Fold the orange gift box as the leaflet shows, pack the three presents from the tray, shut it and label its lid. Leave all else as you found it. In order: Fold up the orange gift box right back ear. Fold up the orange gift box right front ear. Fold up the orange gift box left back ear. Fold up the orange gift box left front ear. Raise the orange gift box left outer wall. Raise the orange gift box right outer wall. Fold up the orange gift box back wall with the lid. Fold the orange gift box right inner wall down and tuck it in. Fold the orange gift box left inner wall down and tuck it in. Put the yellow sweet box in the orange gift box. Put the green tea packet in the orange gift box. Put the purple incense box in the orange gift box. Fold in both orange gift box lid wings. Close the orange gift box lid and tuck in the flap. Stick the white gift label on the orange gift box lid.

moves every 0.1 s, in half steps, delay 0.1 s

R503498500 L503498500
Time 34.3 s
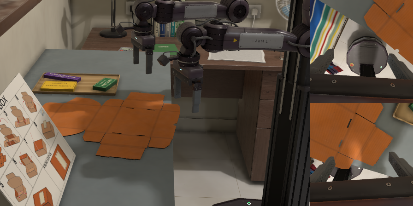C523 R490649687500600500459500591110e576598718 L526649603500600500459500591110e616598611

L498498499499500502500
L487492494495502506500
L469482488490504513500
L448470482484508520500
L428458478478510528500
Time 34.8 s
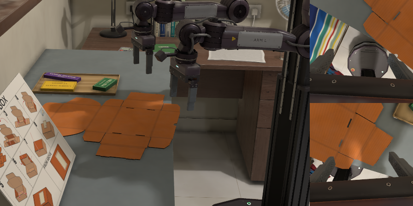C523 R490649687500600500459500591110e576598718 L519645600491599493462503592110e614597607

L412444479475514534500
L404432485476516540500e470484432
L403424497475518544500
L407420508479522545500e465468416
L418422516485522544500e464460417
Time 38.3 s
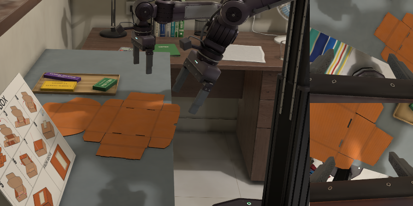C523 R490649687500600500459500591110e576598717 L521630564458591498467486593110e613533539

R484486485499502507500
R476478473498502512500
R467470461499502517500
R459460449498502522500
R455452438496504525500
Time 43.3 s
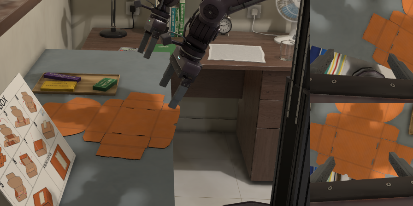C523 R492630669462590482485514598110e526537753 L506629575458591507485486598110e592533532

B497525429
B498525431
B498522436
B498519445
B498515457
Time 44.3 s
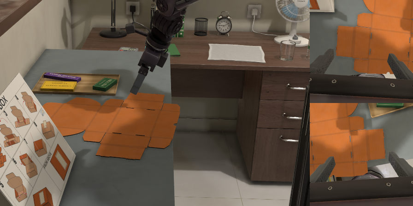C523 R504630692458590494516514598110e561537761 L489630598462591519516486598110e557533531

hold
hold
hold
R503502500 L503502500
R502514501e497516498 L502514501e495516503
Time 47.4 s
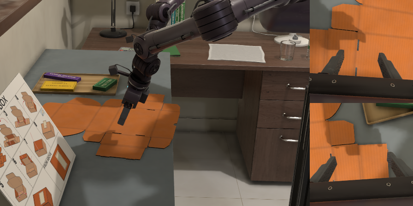C523 R479671697465594501516505599089e548571744 L474670624467592519516486598054e535571559

R442532512505500497460 L464532571500500497460
R458528508504500498460 L473530553500500497467
R478528503503500500460 L485532534
R493526499503500500460 L495534516
R498524496502500501461 L499534504
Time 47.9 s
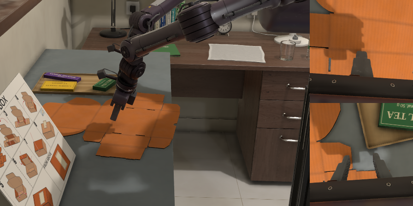C523 R467681700468595505516500599032e543576732 L466680639469593518516486598000e531579576

R501520496 L501530498
R504516495 L501530498
R498512499 L501532498498500499500
hold
hold
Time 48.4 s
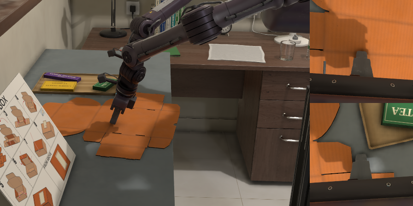C523 R467683699467594506516500599000e543578729 L466682639468593518516486598000e531580579

R498510496
R497510490
R498508483
R499508476
R500506474
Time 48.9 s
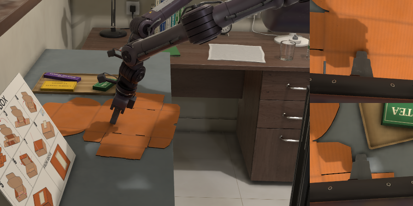C523 R467683698467594507517499599000e543578728 L466682639469593518516486598000e531580579

R499504476496500502500
R501500480493500502500
R500494487489500501500e505492519
R498484486478498503500e510486539
R498474483468498505500
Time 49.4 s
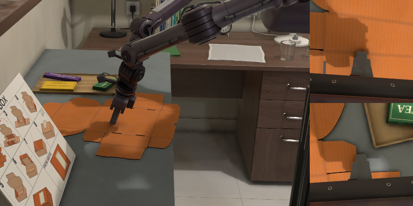C523 R467682696466594502517504598000e544577732 L466682639469593518516486598000e531580579

R498470480462498506500
R496468476462498506500
R496466463469498503500
R493464451475500503500
R490474436
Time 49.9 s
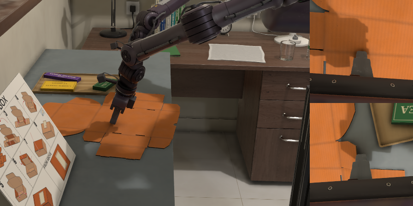C523 R467674692461589475516533593000e549576744 L466682639469593518516487598000e531580579

R488486434494500501500
R487496436e480500464
R489506440
R490520446
R492534453
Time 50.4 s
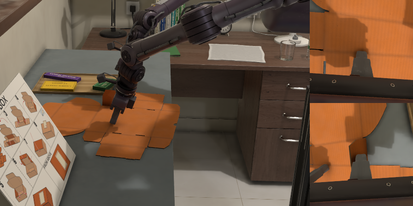C523 R464672675460587471515538591000e545578733 L466682639469593518516486598000e531580579

R496534466
R502526478503500500500
R512508492507500498500
R522488502510498497500
R531470512515500497500
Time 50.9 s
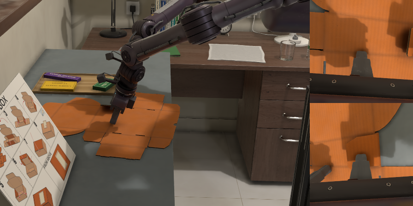C523 R465677668461588474516534593000e544580729 L466682639469593518516486598000e531580579

R542462518520500498500e498468529 L501528498
R548476523517500498500e502474532 L501512498
R554498528512500497500e511488534 L504494498
R574508536511500499500e519496541 L515482497
R594508542513500500500 L532472495
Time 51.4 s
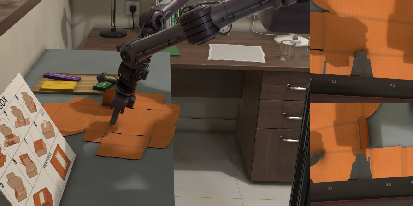C523 R478672674463592487516520597000e546575739 L466682639470594518516486598000e531579576

R608508545516500500500 L564474490e508486455
R608510545516500500500 L588484486e515488446
R600512544516500500500 L599492482e521494442
R593514544516500500500 L596496482e523498449
R579516535513500500500 L577504487500500500500e519502464
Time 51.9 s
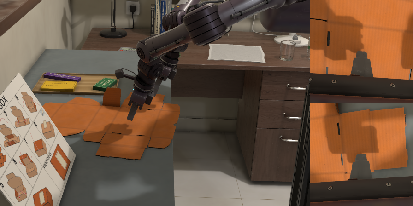C523 R505675687463593500516506598000e555575752 L487677636469593518516486598000e536576561

R561518526510500500500 L552514493
R537526514506500499500 L528526497
R514532501 L512534497
R504530495 L504534498
R501520496 L501524498
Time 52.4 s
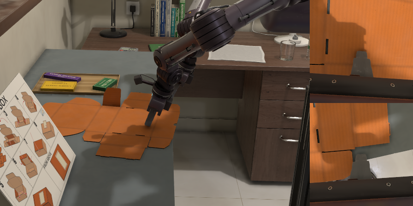C523 R517682691463593506516500599000e557578753 L496682634469593518516486598000e538579558

R500512500 L501526498
Re493498492
hold
hold
R495502493
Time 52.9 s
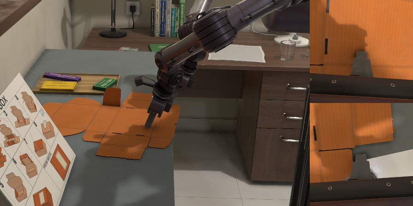C523 R517683691463593506516500599000e557578752 L496682634468593518516486598000e538579559

R493502487
R491502480500500500500
R488502473
R490498477494500501500
R491492485488500503500
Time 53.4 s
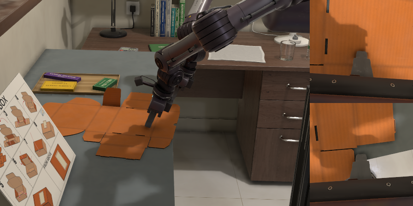C523 R517683688463593506516499599000e555580750 L496682634468593518516487598000e538579559

R493482489476500504500
R493472487468500505500 L503526500500502500500
R494468482464500507500
R493466477463500508500e539476544
R490462464467500507500
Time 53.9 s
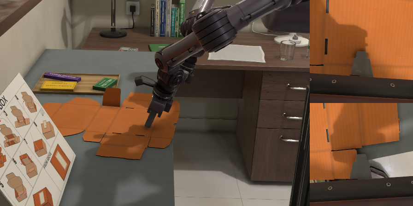C523 R516678687460590485516523596000e565574761 L496682634468593518516487598000e538579559

R487460449475498506500
R487470433485498503500
R488484434
R490496436
R490508438e462520457
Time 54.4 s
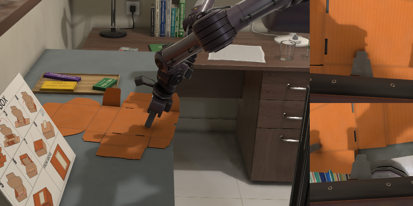C523 R513671673458586472514537592000e561576758 L496682634468593518516486598000e538579559

R491524447e465522454
R492534455e474526456
R491532470501500498500
R488522483503500500500
R479500501507500501500
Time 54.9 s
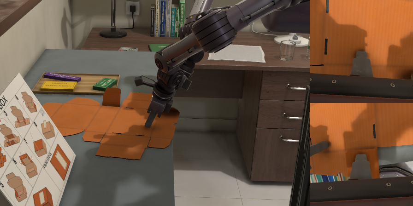C523 R511678661458586472515537592000e555582747 L496682634468593519516486598000e538579559

R470482515511500499500
R457468525515502497500
R453464527518500497500e475474483 L503522500
R459478513512500497500e475480477 L503506500
R461496497507500498500 L500490497
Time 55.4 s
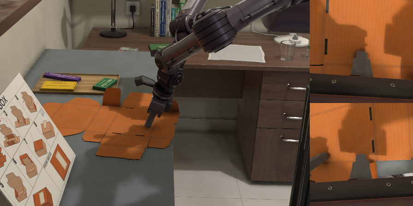C523 R501671666459590483515525596000e550577744 L496682634468593518516486598000e538579559

R458504489504500498500 L492478491
R451506484504500498500 L479472481499500502500
R447508483507500498500 L456478465496500502500e493478499
R444510484507500498500 L431490445494500501500e489478504
R441510484504500498500 L417496437493500499500
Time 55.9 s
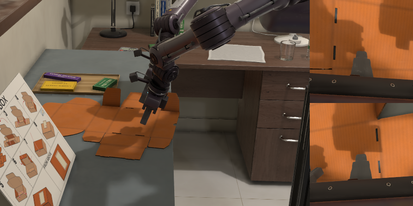C523 R487673662462592488516519597000e544578731 L489678628468593516516489598000e537574557

R443510485504500498500 L416498435492500501500
R449508487504498498500 L417496437493500502500
R455508489504498498500e484498436 L419496435493498502500
R465510493504500498500 L419494435492498501500
R477514494 L421496439492500501500
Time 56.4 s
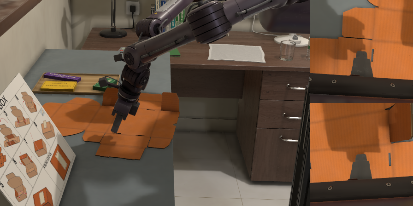C523 R472677658464593491515515598000e540578716 L465677610468594510516495599000e535572560

R488520498 L436500452493500502500
R496524502 L457506468
R500524503502500501500 L478518485496500502500
R503524500 L494526498
R504520501 L502524504e494516533
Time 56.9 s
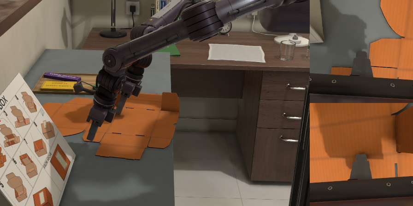C523 R469682657464593493516514598000e540582711 L451680601467594505516500599000e532575568

R506524502 L502520504e496512527
L498512503e499510517
Le497506510
L499506502
hold
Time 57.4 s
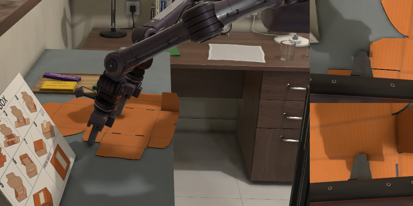C523 R469682657463593493516514598000e540582710 L452683601467594505516500599000e531576571

hold
R504524501 L499506507
L502506514
L503506522
L503506525503500500500
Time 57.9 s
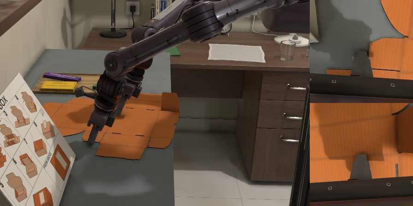C523 R469682657463593493516513598000e540582710 L452683602466594504515501599000e531576572

R504524501 L503500522507500498500
L502494517512500497500
L503484515522502497500
L502474517531502497500
L504470521535502495500
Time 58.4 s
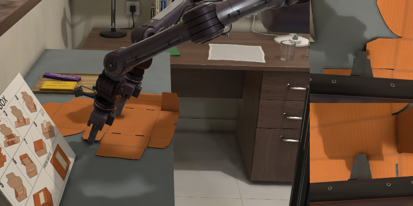C523 R469682657464593493516513598000e540582710 L452680603469593517515487598000e533576567

L504468527538500494500
L506466538534500496500
L507466552525502497500
L510474567515502497500
L509484566e492496514
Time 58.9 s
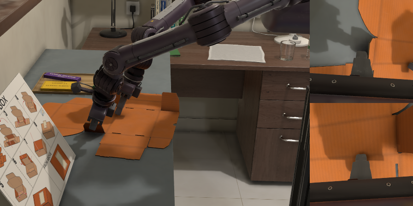C523 R469682657464593493516513598000e540582710 L453672612472588539514463592000e535575562

L509494563e492500519
L508506560e492506527
L509522556
L508532547
L508534535
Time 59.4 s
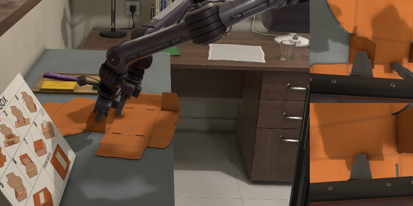C523 R469682657464593493516514598000e540582710 L456675628472587540514463592000e533578569

L509526520497500500500
L515506504493500502500
L522488492489502501500
L527468478483500502500
R506522502 L537462470480500502500
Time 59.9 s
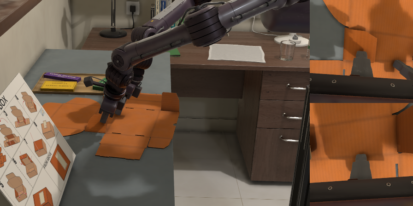C523 R469682657464593493516514598000e540582710 L461675628471590532515471595000e534576566

R506506502 L540476466486500502500
R507488501 L545498459490500503500e517484457
R516476500 L559506445489500504500
R531470497 L576506433486500504500
R562478493e503492535 L589510427485500503500
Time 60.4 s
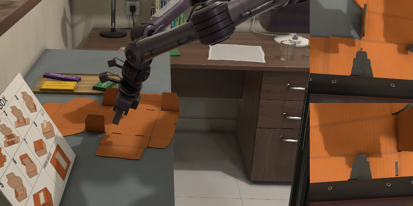C523 R472679657464593493516513598000e540580715 L475673614468592520515484598000e541572550

R586486489e506498538 L586510428486500504500
R597494488e510506536 L583512428486500504500
R597498488e510508529 L579512430485500503500
R574504490 L565514444488500503500
R549514493 L549518457490500503500
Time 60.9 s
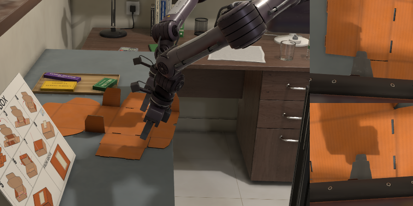C523 R495677653464593493516514598000e542581724 L496676595464593508515497599000e554569535

R528528497 L529526480
R513534500 L514532496497500500500
R504532501 L505528504e485512516
R503526502 L503520505
R502524504
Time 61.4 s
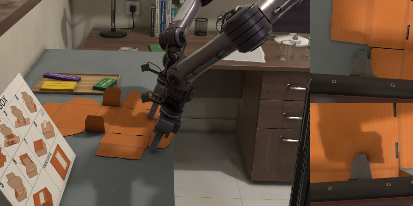C523 R499682652463593493516514598000e544584723 L501683593463593505515500599000e555571535

L500506503
hold
hold
L501506506
L500506510
L502506517
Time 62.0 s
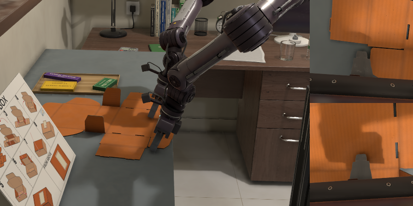C523 R499682652463593493516514598000e544584723 L501683593463593505515501599000e554571536

R502524501 L503506522
L503506525503502500500
L501506524
L501500518507502498500
L500494516512502497500
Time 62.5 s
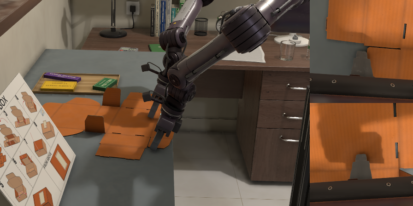C523 R499682652463593493516513598000e544584723 L501683595463593505515501599000e553572537

L499484514522502497500
L500474516531500497500
L499470520537500496500
L501468524538502494500
L503464535534502496500
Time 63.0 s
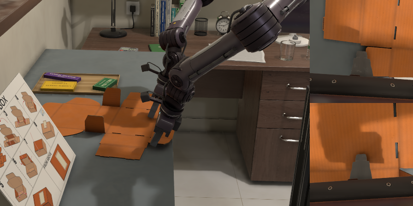C523 R499682652464593493516513598000e544584723 L501678596467591526515478596000e561568530

L505464548527500496500
L507470562517502498500
L507482565e480502512
L508492560503500500500
L508502557
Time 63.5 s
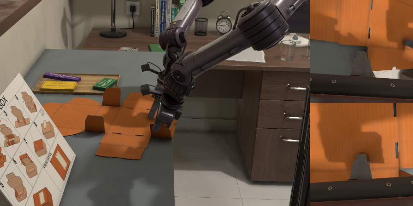C523 R499682652464593493516514598000e544584723 L503671609469586540515463592000e559568531

L508516555
L508526550
L507532539
L510532526497500500500
L520520511495500503500
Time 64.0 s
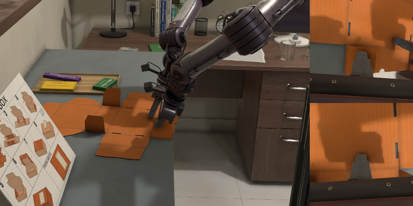C523 R499682652464593493516514598000e544584723 L505677622469586540515463592000e554575538

L531502499492498504500
L544486489488498506500e510490487
L552476486485498509500e515484481
L555472482484498510500e520484478
L553474481485498509500
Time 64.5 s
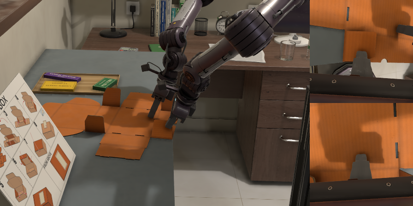C523 R499682652464593493516514598000e544584723 L516674620463588531515473595000e557572534

L532484489491498505500
L510496497
hold
hold
L500500500
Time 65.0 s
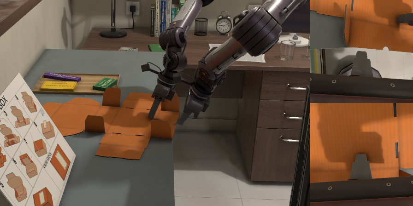C523 R499682652464593493516514598000e544584723 L522672618460588525515479597000e559572533

hold
L498502499
hold
L498502499
hold
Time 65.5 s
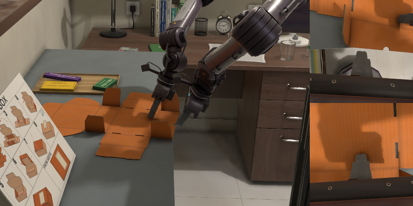C523 R499682652464593493516514598000e544584723 L522672618460588525515479597000e559572533

hold
R502506501 L499502494497500500500
R499488502498498499500 L498504486493500502500
R487474500496498499500e493484505 L499504479491500505500
R473468499494500501500e492480501 L504504475489500507500
R447478496490500500500e492486491 L506504477491500505500
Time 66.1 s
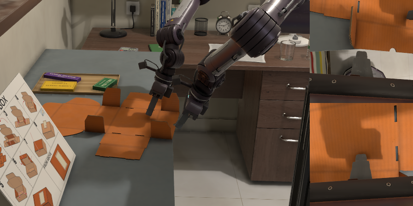C523 R495679652465593491515515598000e543582724 L521673613457588520516486598000e560572532

R420488495486500499500e491492480 L504506483492500504500
R427504495487500497500 L497508488493500502500
R453518498491500498500 L496508492494500501500
R478530498 L494508495496500502500
R494538501 L494508498
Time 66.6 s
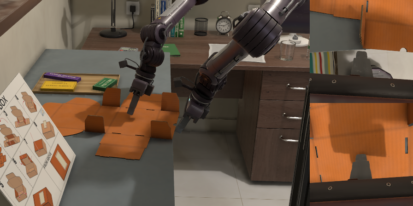C523 R479681651466593482516524596000e542583719 L520675610455588515516492598000e560572532

R503534500 L497508500499500502500
R503534502 L497510500497500500500
R503536502 L493508499
hold
R505536504 L494502501
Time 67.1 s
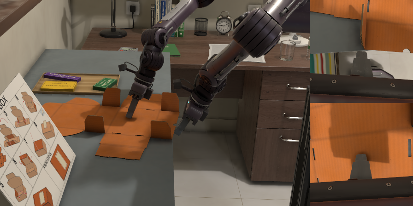C523 R479682651465592482515525596000e542584717 L520677610455588513516493598000e559573533

hold
hold
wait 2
L496500499
hold
hold
